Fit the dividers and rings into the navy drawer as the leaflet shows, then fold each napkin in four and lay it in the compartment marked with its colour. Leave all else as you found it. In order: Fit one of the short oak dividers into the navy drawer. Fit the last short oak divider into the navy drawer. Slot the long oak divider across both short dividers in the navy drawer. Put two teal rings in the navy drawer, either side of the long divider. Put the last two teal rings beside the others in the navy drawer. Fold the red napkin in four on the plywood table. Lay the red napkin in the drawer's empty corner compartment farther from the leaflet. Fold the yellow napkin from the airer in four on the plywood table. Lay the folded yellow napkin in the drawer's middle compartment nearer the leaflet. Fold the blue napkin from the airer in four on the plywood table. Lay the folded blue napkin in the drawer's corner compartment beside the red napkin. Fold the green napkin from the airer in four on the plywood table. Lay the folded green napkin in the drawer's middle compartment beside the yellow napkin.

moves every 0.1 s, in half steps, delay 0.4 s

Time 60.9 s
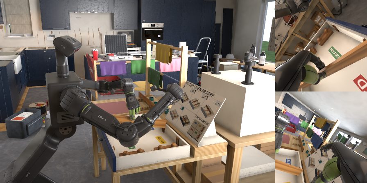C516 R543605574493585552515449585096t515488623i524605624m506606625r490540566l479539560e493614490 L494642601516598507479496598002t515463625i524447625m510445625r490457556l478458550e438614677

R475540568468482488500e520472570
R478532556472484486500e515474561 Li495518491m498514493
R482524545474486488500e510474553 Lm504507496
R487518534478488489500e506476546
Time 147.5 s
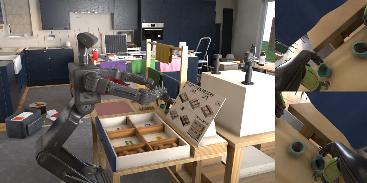C516 R568669687500600501593499538058t515510624i524583626m506583626r490540566l479539559e511611609 L554669740501600500403501476057t515490624i523417626m506417625r490460566l479461559e457605752

Rt500507500i500496500m500495500 Lt500493500i500505500m500505500
hold
Ri500496500m500495500 Li500505500m500505500
Rt500504500i500495500m500494500 Lt500496500i500505500m500505500
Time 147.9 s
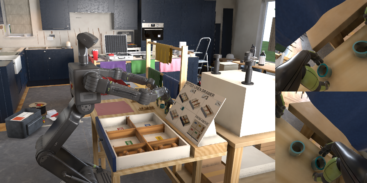C516 R568669687500600500593500538058t515510624i524583626m506583626r490540566l479539559e511611610 L554670740500600500403500476057t515490624i523417626m506417625r490460566l479461559e457605751

Rt500504500i500495500m500494500 Lt500497500i500505500m500505500
Ri500494500m500494500 Lt500497500i500505500m500504500
Rt500504500i500494500m500494500 Lt500497500i500506500m500504500
Rt500499500i500494500m500499500 Lt500496500i500506500m500504500
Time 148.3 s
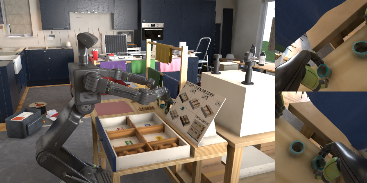C516 R568670687500600500593500538045t515517624i524578626m506577626r490540566l479539559e511611610 L554670740500600500403500476044t515483624i523423626m506423625r490460566l479461559e457605751

Ri500493500 Lt500501500i500500499m500504500
Rt500504499i500498499m500497499 Li500499499m500504500
Rt501511498i499497498m500494498r500501498l500501498 Lm500502500
Ri499498499r500500497l501500497 Lt501493500i500505500
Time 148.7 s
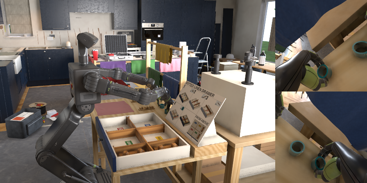C516 R568670687500600500593500538038t515518625i524571626m506572626r490540566l479539559e511611610 L554670740500600500403500476037t515481624i524428626m506429625r490460566l479461559e457605751

Rt501511499i499496500r500500497l501501497 Lt501487498i500507499m500502499r500500497l500500498
Ri500495500m500495499r500500497l501501497 Lt501491499i500505500m500501499l501500497
Ri500495499r500500497 Lt500491498i499505499m500502499r500500497
Rt500511498m500494498r500500497l500500498 Lt501491499i499506499m500504499r500500497l501499497
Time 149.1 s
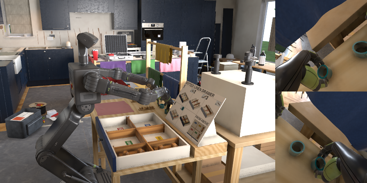C516 R568670687500600500593500538036t515520624i524571625m506570625r490540564l479539558e511611610 L554670740500600500403500476037t515482624i524428625m506431625r490460566l479461559e457605751

Rr500500497l500500498 Lt501490499i499507499r500500497
Rt501512498i499495499l500500498 Lr500500497l500500498
Rr500501497l500501498 Lt501489498r500500497l500500498
R498500500i499494499l500501498 Ll500500498
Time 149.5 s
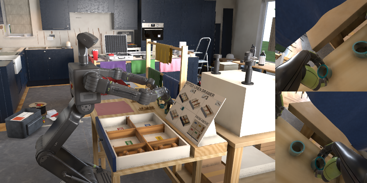C516 R568670687500600500593500538035t515520624i524570626m506570625r490540561l479540555e511611610 L554670740500600500403500476035t515480624i524429625m506430625r490460562l479461556e457605751

R498496500t501513497m500494498 L496498501t501488498r500499498l500499498
R496490499r499501499l500501499 L494492499
R490484497 L490484497i499508498m500504498r499499498l500499499
R483480496m500493498r499501499 L483478496m500505498r499499499l500499499
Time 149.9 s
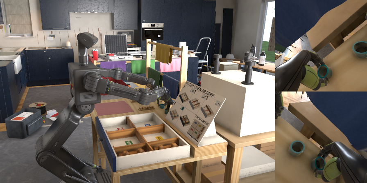C516 R568670687500600500593500538035t515520624i524570626m506570625r490541557l479541552e511611609 L554670740500600500403500476035t515480625i524429626m506431625r490460559l479460553e457605751

R475474493498498500500t501513498i499493498r500502499e505480477 L475474492500502500500t502488497e486476526
R468470488 L466470489500504500500t502487497r500498499l500499499
R459464484500496500500t501514497 L457466484500504500500
R455462482500494500500t501515497 L453464482500506500500t502486497i499508498
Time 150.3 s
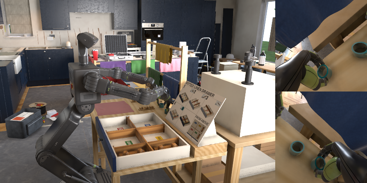C516 R566666686500600500592500538035t515520624i524571626m506570625r490542556l478542551e512610607 L551666739500600500403500476035t514480625i524429625m506431625r490459557l478459552e455604754

R455462480500492500500 L451464479498510500500
R458466478500488500500 L448468477498512502500
R462470473500486502500i499492499m499492498 L446470477500514502500
R464470473498486502500 L446470477500516502500
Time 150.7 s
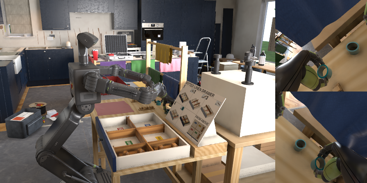C516 R558659683500600500591500541035t515520624i524570625m507570625r490543556l478542551e512606599 L544659736501600500402501479034t515480624i524429625m506431625r490457556l478458551e450599762

R464470473498486500500 L446470477498518500500e469478527
R466468475500486500500 L448470477498516500500e469478525
R468472476500488502500 L452474478498514502500e475478520
R473478482500490502500e496480472 L459478482500512502500
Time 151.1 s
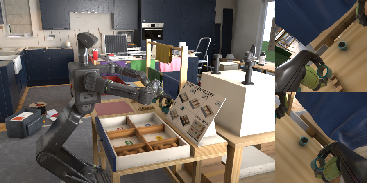C516 R550652677500600500587500549035t515520624i524570626m506570625r490543556l478542551e512603590 L533652731500600501401500489034t515479624i524429625m506431625r490457556l478458551e443595768

R480486487498492500500e497482480 L470484488500510500500
R484486490500494500500e496490484 L479488493500508500500
R487490492500494500500 L483492494498506502500
R489492493 L483492492498506502500
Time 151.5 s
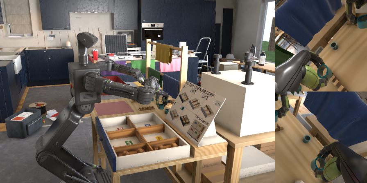C516 R543646671500600500583500556035t515520624i524570626m506570625r490543556l478542551e511600582 L523646726500600500400500499034t515479624i524429625m506431625r490457556l478458551e437591773

R493496497500498502500
L496500501
hold
hold
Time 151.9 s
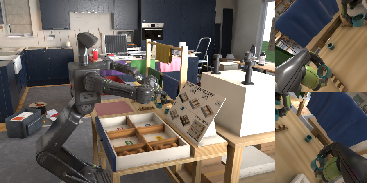C516 R540643669501600500580499560035t515520624i524570626m506570625r490543556l478542551e510598579 L519643724500600500400500505034t515479624i524429625m506431625r490457556l478458551e435590774

hold
hold
hold
hold
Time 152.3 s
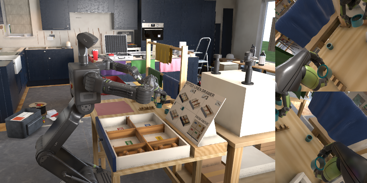C516 R540642669500600500580500560035t515520624i524570626m506570625r490543556l478542551e510598578 L518642724500600500400500505034t515479624i524429625m506431625r490457556l478458551e434590774

L498502502
hold
hold
hold
